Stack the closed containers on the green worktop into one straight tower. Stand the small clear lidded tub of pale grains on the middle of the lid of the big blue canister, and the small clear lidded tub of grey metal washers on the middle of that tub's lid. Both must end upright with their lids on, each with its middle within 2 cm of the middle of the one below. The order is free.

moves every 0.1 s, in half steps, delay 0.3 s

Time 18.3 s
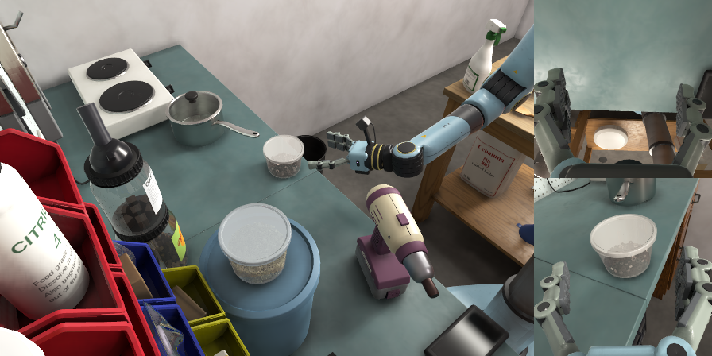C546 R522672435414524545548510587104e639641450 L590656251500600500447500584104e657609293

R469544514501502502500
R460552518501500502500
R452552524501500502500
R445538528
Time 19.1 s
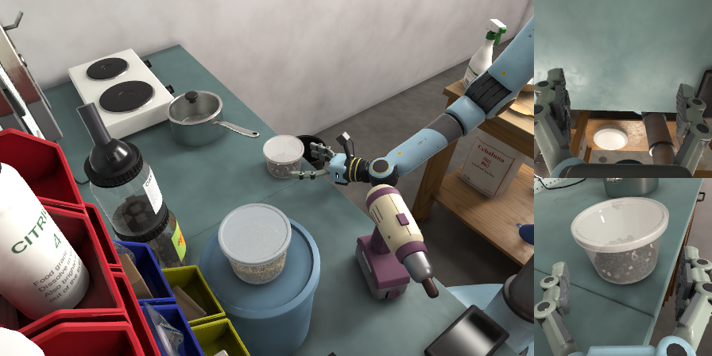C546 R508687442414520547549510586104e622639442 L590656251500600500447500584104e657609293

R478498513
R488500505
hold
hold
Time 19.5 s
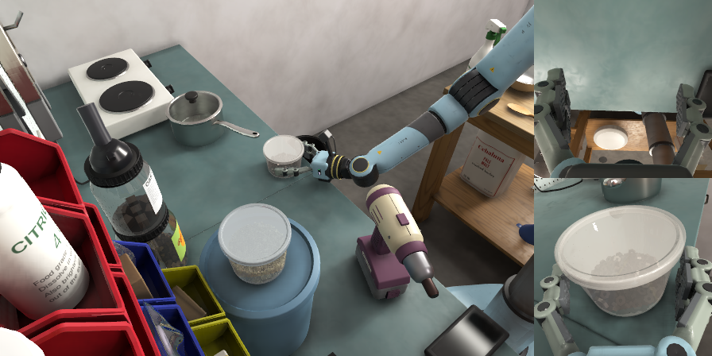C546 R500688447414521547550510586104e614636441 L590656251500600500447500584104e657609293

R502498501
R502498501500500500460
R502498501500500500460
R500500500500500500460
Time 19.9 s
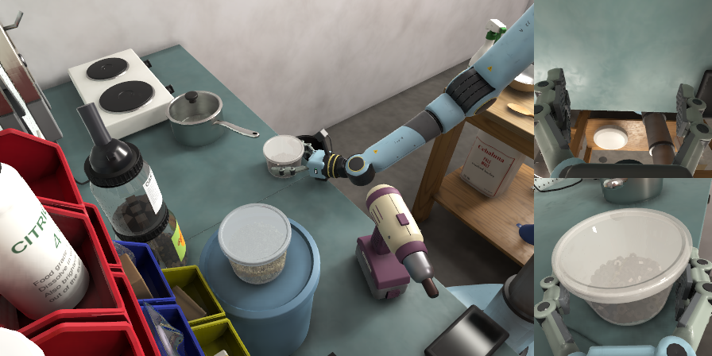C546 R499688447414521547550510586104e614635441 L590656251500600500447500584104e657609293

R499500502500500500460
R501500502500500500490
R501500502500500500490
R500502500500500500490
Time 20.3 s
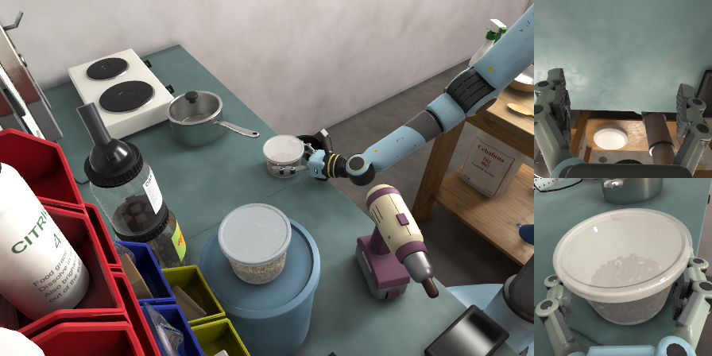C546 R499687447414521547550510586096e614635441 L590656251500600500447500584104e657609293

R500502500500500500490
R500502500500500500490
R499500502500500500490
R499500502500500500490
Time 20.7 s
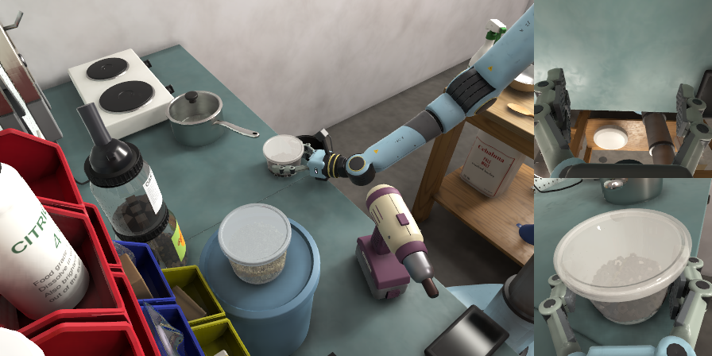C546 R499687447414521547550510586091e614635441 L590656251500600500447500584104e657609293

R499500502500500500490
hold
R500500500
hold
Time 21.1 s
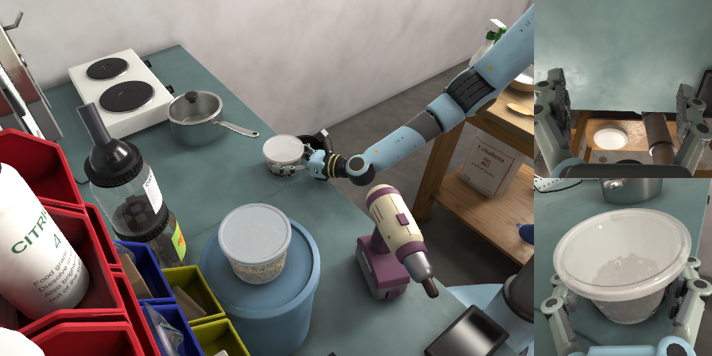C546 R499687448414520548550510586088e614635441 L590656251500600500447500584104e657609293

R501490498
R502480499
R502466494
R505462491
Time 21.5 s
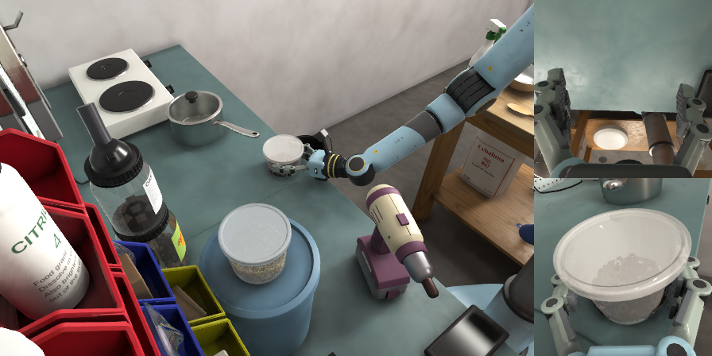C546 R499687447414521548550510586087e614636441 L590656251500600500447500584104e657609293

R504462487
R505470489
R502480494
hold
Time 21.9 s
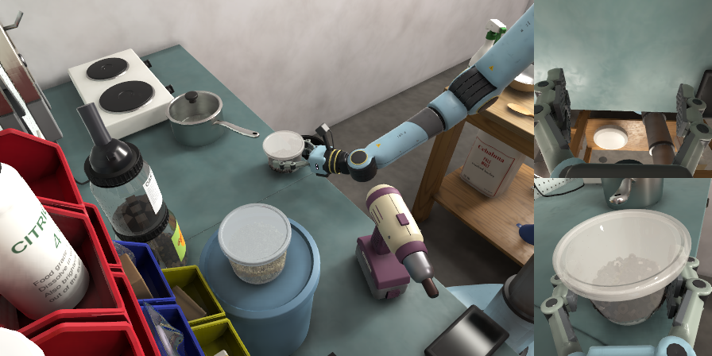C546 R499681446414521547550510586086e617636444 L590656251500600500447500584104e657609293

R500496500
hold
R502494499
R503484497
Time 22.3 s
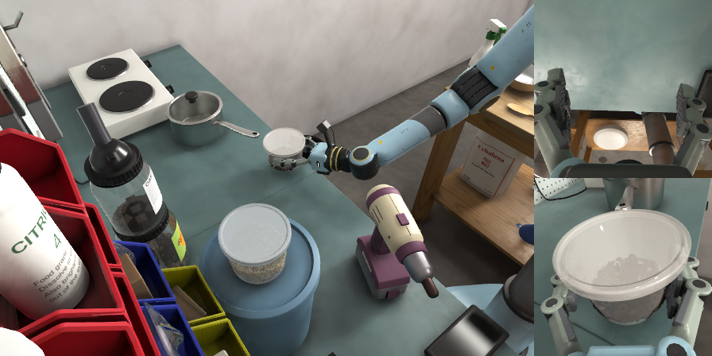C546 R499679445414521547550510586086e618637445 L590656251500600500446500584104e657609293

R502472494
R500456485500498500500
R499440475500496500500
R496428455500490500500
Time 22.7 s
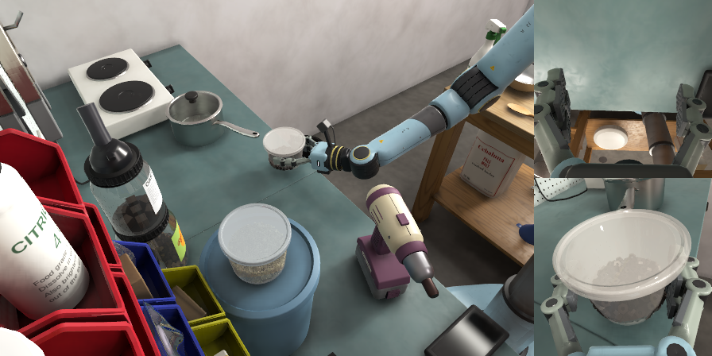C546 R500676444414521547550510586086e618637446 L590656251500600500447500584104e657609293

R492424438500486500500
R490422425499482502500
R489420418499480502500
R490422416499480502500
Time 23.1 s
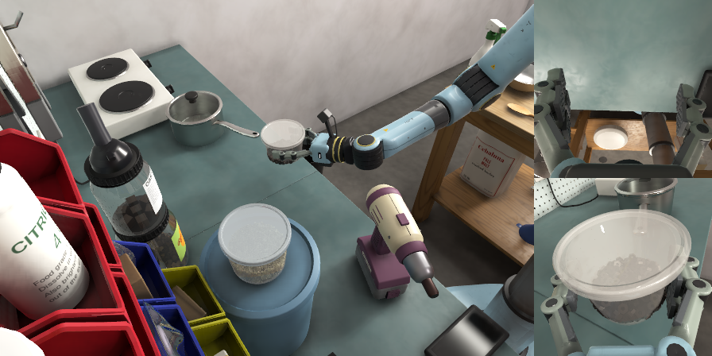C546 R499663436412522542545510589086e620637447 L590656251500600500447500584104e657609293

R490422416499480502500
R490422414499480502500
R490422414500478500500
R490422414500478500500
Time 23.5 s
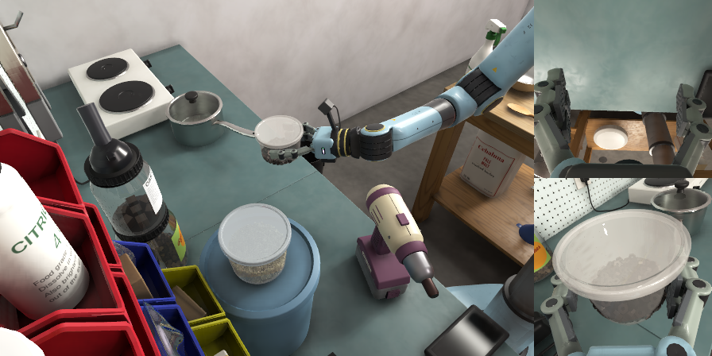C546 R496647419407521529532511594086e619638442 L590656251500600500447500584104e657609293

R490422416499478502500
R490422414499478502500
R493422413500478500500
R493424413500480500500
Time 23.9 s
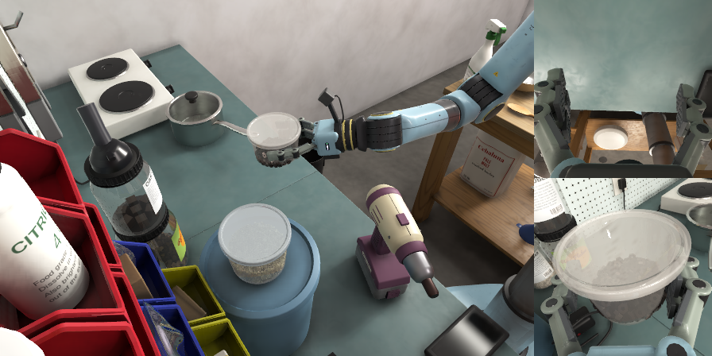C546 R494631401403521515518510598086e616637434 L590656251500600500447500584104e657609293

R491428411499478502500
R492432407499478502500
R493434405500478500500
R494438403500478500500
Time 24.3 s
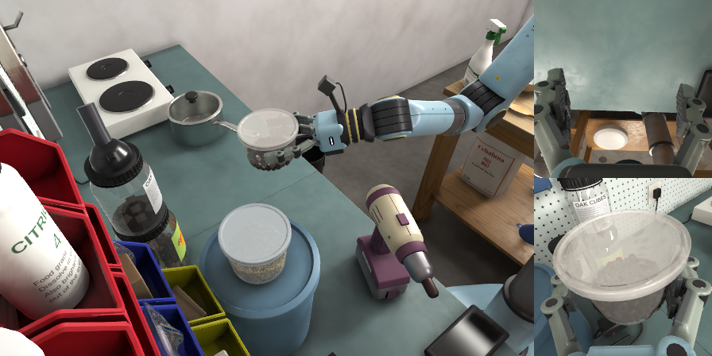C546 R492616383402521501503510599086e611634423 L590656251500600500447500584104e657609293

R492444400498476499500
R494456395498476499500
R496464393498476501500
R498474394499478502500
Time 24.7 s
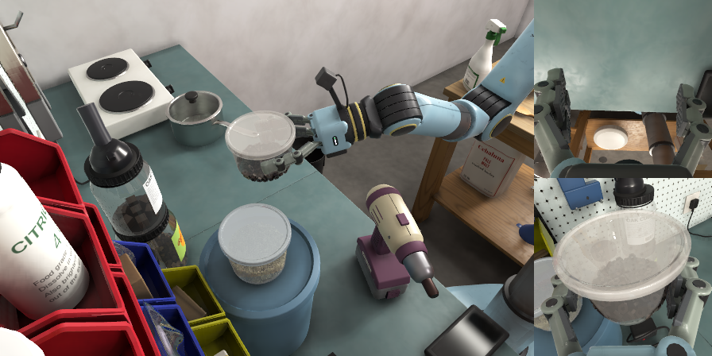C546 R490604363403521486488510599086e606628409 L590656251500600500447500584104e657609293

R497482399500480500500
R499498415500482500500
R500510434498486499500
R502520463498490499500
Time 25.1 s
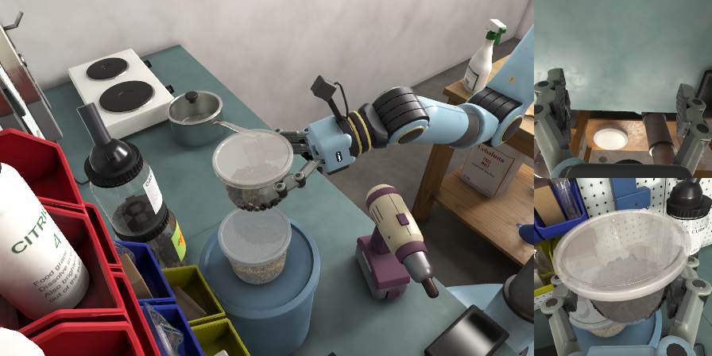C546 R488598341406521472473510596086e603621397 L590656251500600500447500584104e657609293

R502522484
R503516497
hold
R504498501
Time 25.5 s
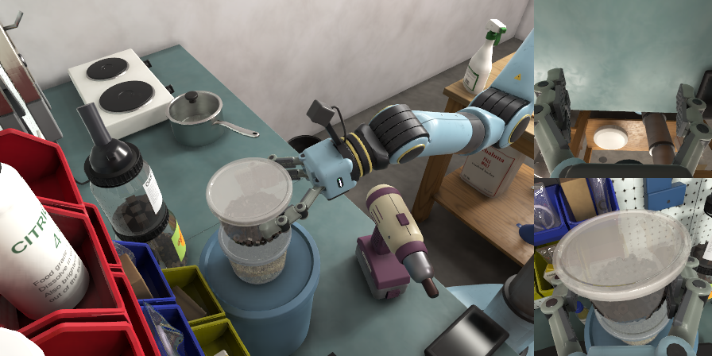C546 R488602332409521465466510594086e602618394 L590656251500600500447500584104e657609293

hold
R501498502
R499500504
R496504505
R496506505
R499508504
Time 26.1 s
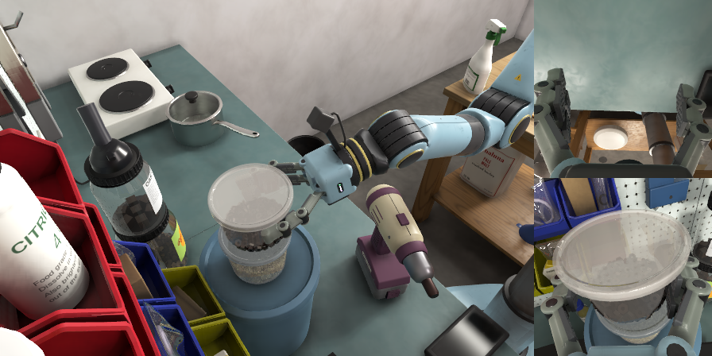C546 R488603332409521465466511594086e602619394 L590656251500600500447500584104e657609293

R501508502
R504510501
R504508501
R504508501
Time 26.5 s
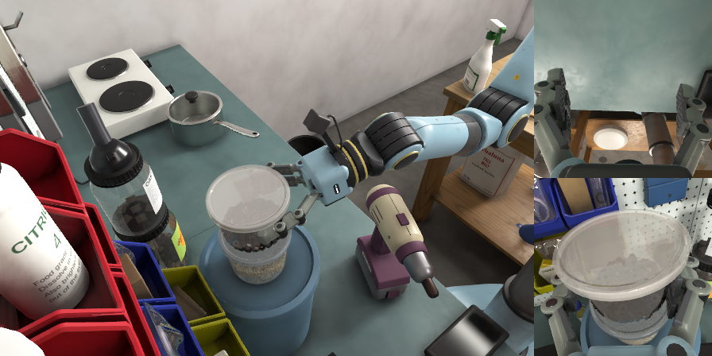C546 R487605333409521465466511594086e602619395 L590656251500600500447500584104e657609293

R502508501
R502496501
hold
hold
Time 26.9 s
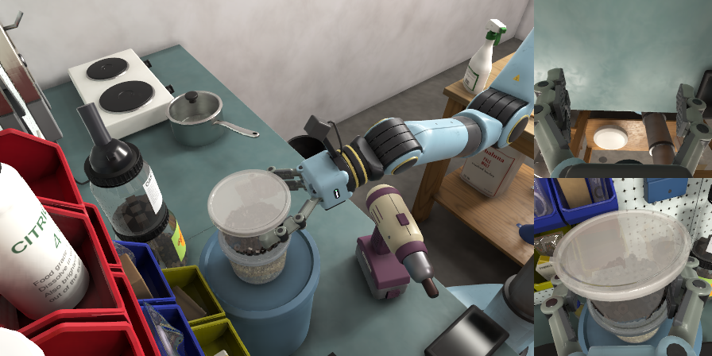C546 R487607333409520465466510594086e603620395 L590656251500600500447500584104e657609293

hold
hold
hold
R502498501
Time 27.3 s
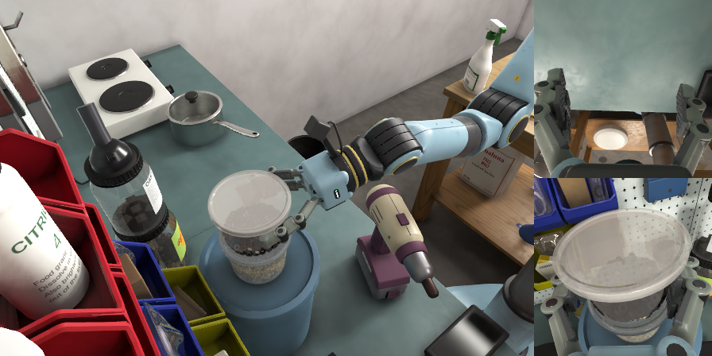C546 R487607333409521465466511594086e603620395 L590656251500600500447500584104e657609293

hold
hold
hold
R502498501
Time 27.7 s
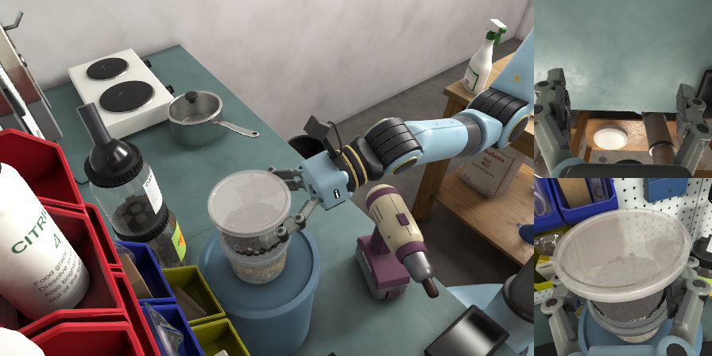C546 R487607333409521465466511594086e603620395 L590656251500600500447500584104e657609293

hold
R504498501
hold
hold
hold
R501500502500500500516
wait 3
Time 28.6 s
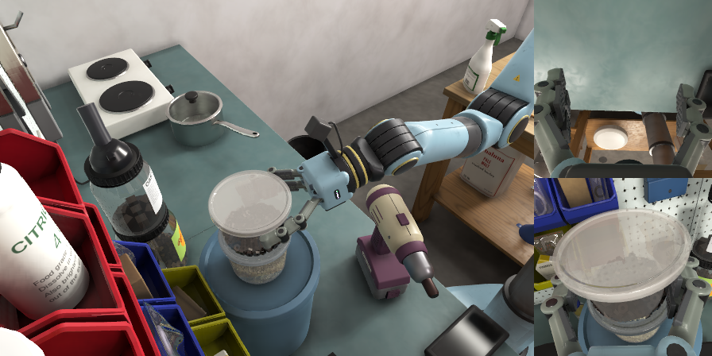C546 R487607333409520465466510594087e603620395 L590656251500600500447500584104e657609293

hold
hold
R508500502
R521500508
R538502514
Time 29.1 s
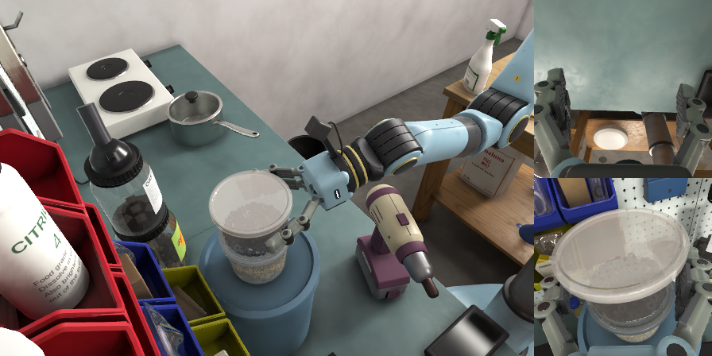C546 R487607333409521465466510594104e603620396 L590656251500600500447500584104e657609293

R552502521
R566500531
R578498542
R577496559500504500500
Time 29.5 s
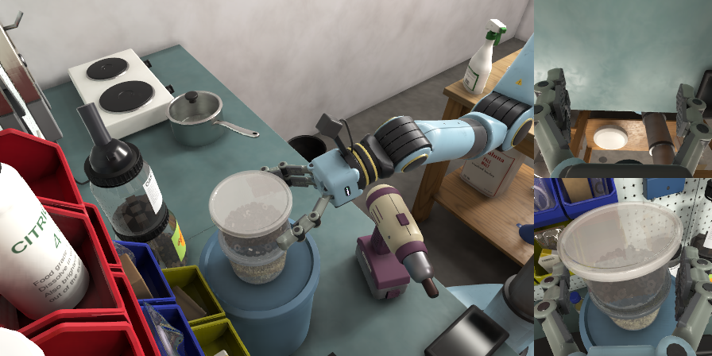C546 R494607335409521465466510594104e609625397 L590656251500600501447500584104e657609293

R568494577500506500500
R554494581502506501500
R541494576500506500500
R531494562
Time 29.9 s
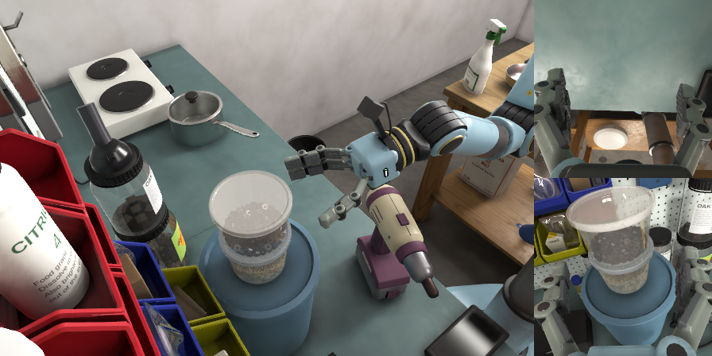C546 R509607346408521467468511594104e622634403 L590656251500600501447500584104e657608293

R522496548500504500500
R515498529
R506498514
hold
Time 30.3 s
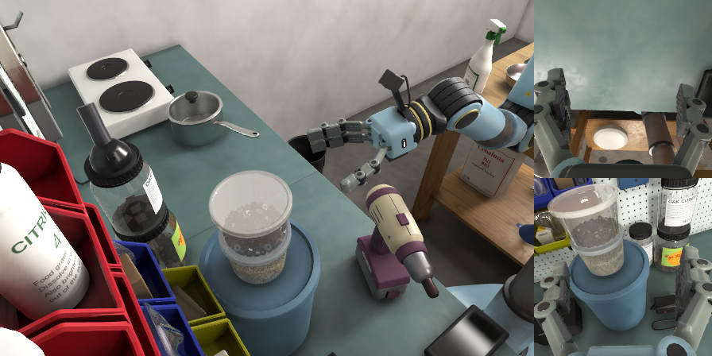C546 R517606359407521469471511595104e627638412 L590656251500600501447500584104e657609293

hold
hold
hold
hold
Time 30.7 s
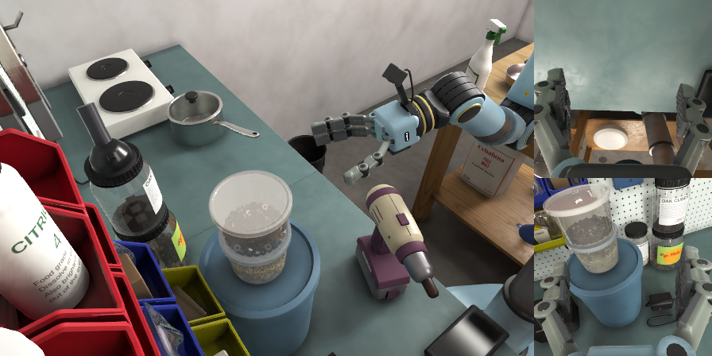C546 R518606361407521470471510595104e627639414 L590656251500600500446500584104e657609293

hold
hold
hold
hold
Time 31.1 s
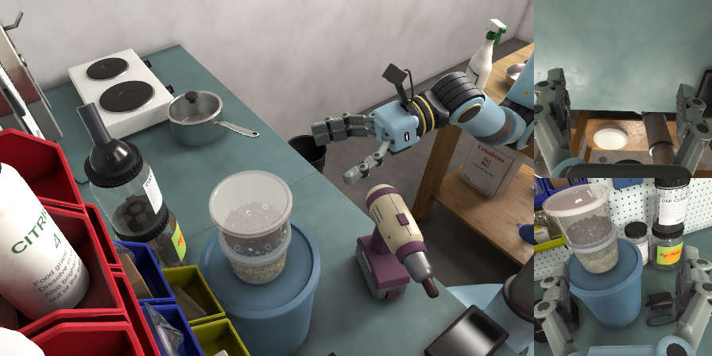C546 R518606361407521470471510595104e627639414 L590656251500600500447500584104e657609293

hold
hold
hold
hold
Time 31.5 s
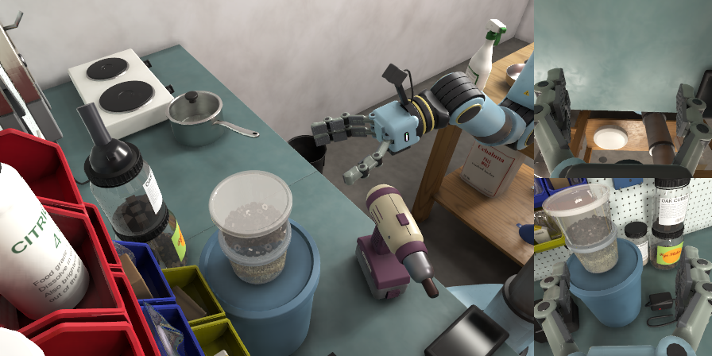C546 R518606361407521470471510595104e627639414 L590656251500600500447500584104e657609293

done
